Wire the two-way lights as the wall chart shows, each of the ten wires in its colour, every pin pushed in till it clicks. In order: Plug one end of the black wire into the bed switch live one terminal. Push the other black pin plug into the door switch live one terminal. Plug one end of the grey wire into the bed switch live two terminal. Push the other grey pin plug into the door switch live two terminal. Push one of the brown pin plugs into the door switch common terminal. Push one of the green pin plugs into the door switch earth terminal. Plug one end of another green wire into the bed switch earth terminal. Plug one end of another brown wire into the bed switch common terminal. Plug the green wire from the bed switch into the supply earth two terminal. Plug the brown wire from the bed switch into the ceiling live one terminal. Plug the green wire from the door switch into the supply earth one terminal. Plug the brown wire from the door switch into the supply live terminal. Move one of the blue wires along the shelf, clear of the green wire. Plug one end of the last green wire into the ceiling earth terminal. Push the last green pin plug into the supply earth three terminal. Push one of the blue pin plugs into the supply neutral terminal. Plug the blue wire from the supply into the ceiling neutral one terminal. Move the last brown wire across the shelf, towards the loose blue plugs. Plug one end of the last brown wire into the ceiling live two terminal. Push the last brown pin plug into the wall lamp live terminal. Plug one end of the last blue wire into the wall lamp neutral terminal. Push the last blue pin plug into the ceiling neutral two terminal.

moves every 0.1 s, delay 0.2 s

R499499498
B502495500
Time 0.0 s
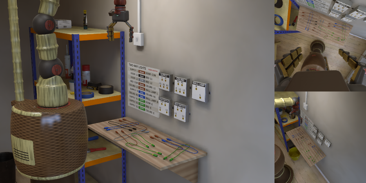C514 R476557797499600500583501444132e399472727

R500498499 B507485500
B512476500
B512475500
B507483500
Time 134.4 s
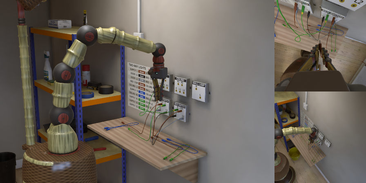C514 R534633772502600503580500440010e437541731

R534501521500513499500
R525512516500507499500
R514513510
R503506504
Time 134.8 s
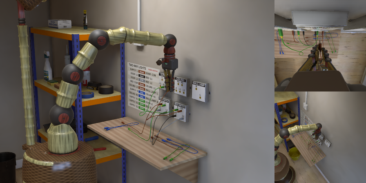C514 R551624781503600502561500421010e451548738

hold
hold
R499500500
hold
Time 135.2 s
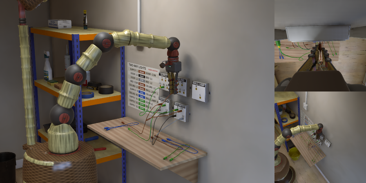C514 R554628784504600503559500419010e455550740

hold
hold
R497498500
R497498500
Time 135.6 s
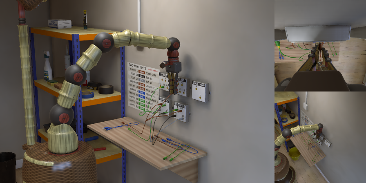C514 R555629784504600502559500419010e455551740

hold
hold
hold
hold
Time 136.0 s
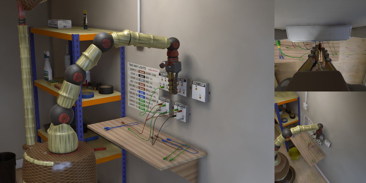C514 R554629784504600503559500419010e455550740

hold
hold
hold
hold
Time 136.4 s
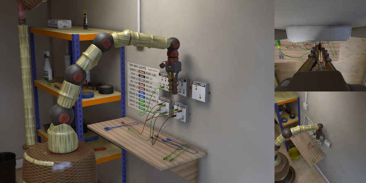C514 R554629784504600503559500419010e455550740

R500498502500501500500
R502498504
R503498504500501500500
R502499503
R501498502
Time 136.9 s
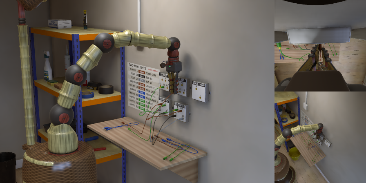C514 R555628785503600502558500419010e456551741

R501497501
R501496501
R500495500
R500494500
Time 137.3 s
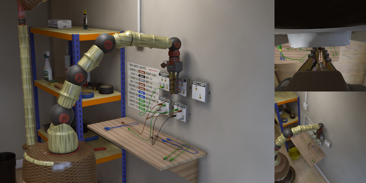C514 R556629786503600502558500418010e457552742

R500493501
R500495501
R501497501
R502498502
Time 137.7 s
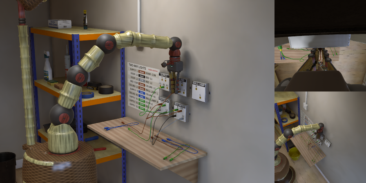C514 R557628786502600502558500419010e458553742

R504498503
R505498504
R504498504
R505498504
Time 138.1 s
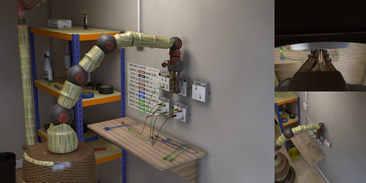C514 R558628786503600502558500419010e459553742

R507498505
R508498506
R507498505
R506498505
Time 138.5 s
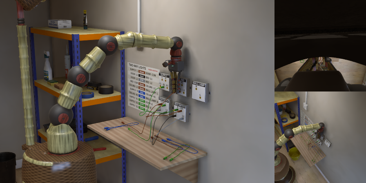C514 R559628787502600502558500419010e461555744

R505498504
R502498502
R499499500
R498499499
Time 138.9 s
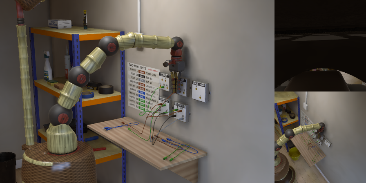C514 R559628787502600501558500419010e463556744

hold
hold
R498498500501500499511
hold
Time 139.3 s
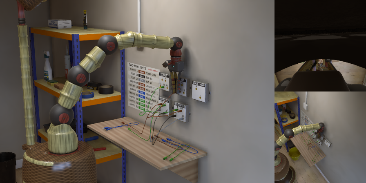C514 R559628787503600502558500419010e460554743

hold
hold
R498498499500500500500
hold
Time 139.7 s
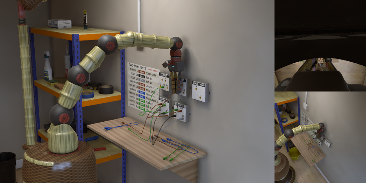C514 R559628788504600503558500419015e460554743

R496495497
R491491495
R483485489500498500500
R473478483500494500500
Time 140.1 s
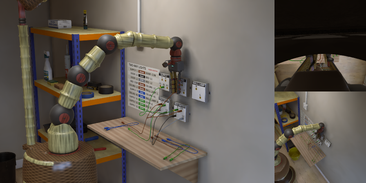C514 R558628787503600503558500419021e459554742

R465477487500491500509
R461481501500488500500
R460490520499486500500
R459498537499486501500
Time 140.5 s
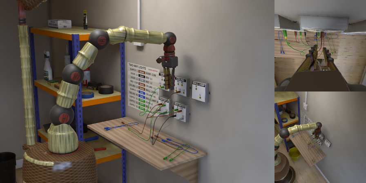C514 R547620782504600504566500425021e449547738

R457502546499485501500
R456501547500485501500
R455500546500485500500
R455501546500485500500
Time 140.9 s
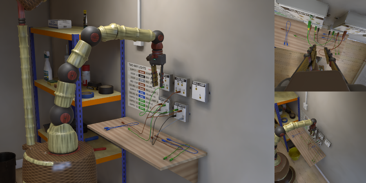C514 R529620798503600503580499441030e439543739

R456506546501484501500
R457513545501484501500
R460522543500484501500
R462530541500484501500
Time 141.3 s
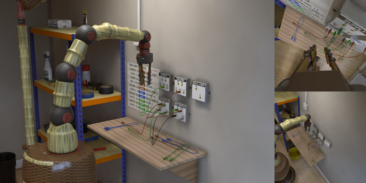C514 R511622817502600503592499460030e432542744

R465537537501484501500
R468542534501484501500
R472546529501484501500
R477552523501484501500
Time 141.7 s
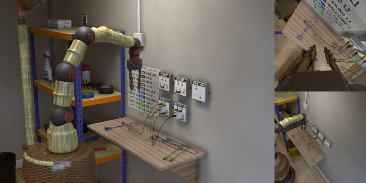C514 R495636834501600502599499483030e429544751

R484557516501484500500
R491561509501484500500
R497562503500484500500
R500561500500485500500
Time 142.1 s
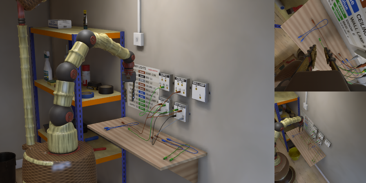C514 R486659844500600502600500507030e430549760

R501558499501486500500
R501552498501487500500
R501540498501490500500
R501527498501494500500
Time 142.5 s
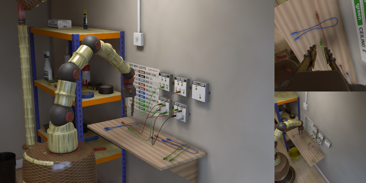C514 R485685845499600502596500528030e435557768

R501514498501497500500
hold
hold
hold
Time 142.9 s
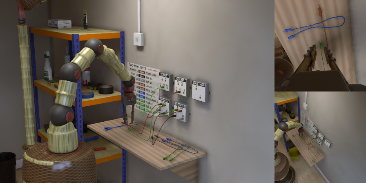C514 R485695844499600502593500536030e438562773

hold
hold
R501498498
hold
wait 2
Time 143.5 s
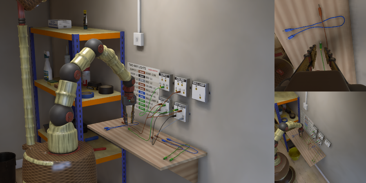C514 R485695844499600503593500536030e439562773

R501505497500500500488
R502513495500501500500
R503522494500502500500
R503525494500503499500
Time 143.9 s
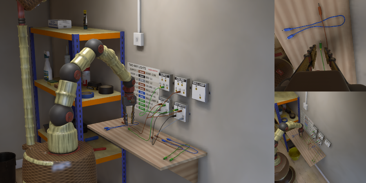C514 R486697844499600503593500536030e439562773

R502521496
R501512497
R500504498
R500501498
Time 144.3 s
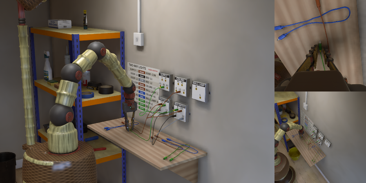C514 R487707842499600502594500533018e442567776

hold
R500501498500500500482
hold
hold
hold
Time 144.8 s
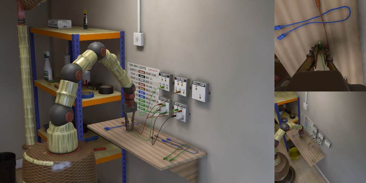C514 R487707842500600502594500533018e442567776

hold
hold
hold
hold
hold
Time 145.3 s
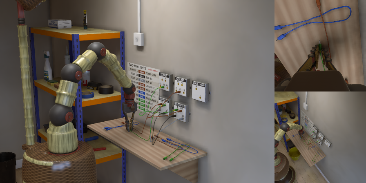C514 R487707842499600502594500533011e442567776

hold
hold
hold
R501492498
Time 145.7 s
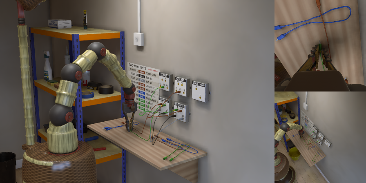C514 R487707842500600502594500533010e442567776

R501482496
R496469496
R491459495
R493448496500503501500
R497441498500507501500
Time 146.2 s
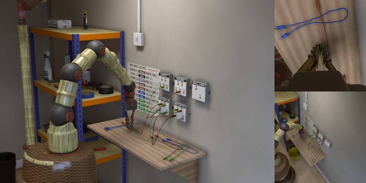C514 R486701842500600503594499533010e440563773

R500437499500514501500
R501436499500521501500
R503435498500525501500
R505435496500527500500
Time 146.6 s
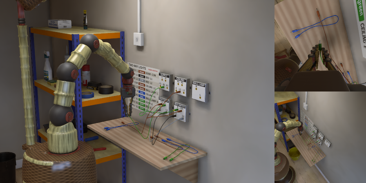C514 R484678841500600503597499523010e433554764

R512437491500527500500
R519440486500527501500
R527444482500527501500
R532448479500526500500
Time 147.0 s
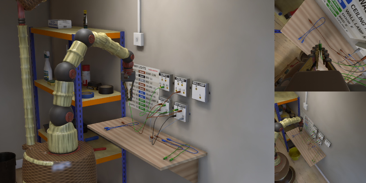C514 R487651839501600504599499485010e428546756

R537452476500526500500
R540456473500526500500
R544467471500526500500
R547481471500524499500
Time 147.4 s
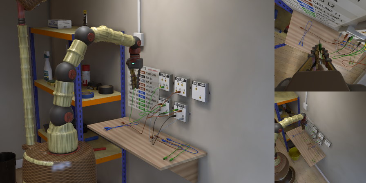C514 R500629832502600504586500449010e430543750

R546500481500519499500
R540515492500513499500
R527521502
R514516505500502499500
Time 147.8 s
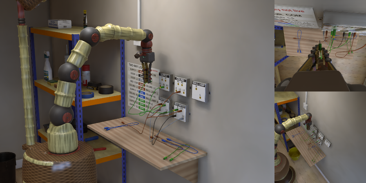C514 R519621821503600503564501423010e438545750

R504507503
hold
R497498499
hold
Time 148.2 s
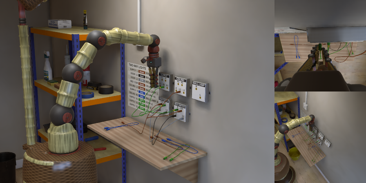C514 R528628823503600502559500419010e444549753

hold
hold
R499499500
R498499500
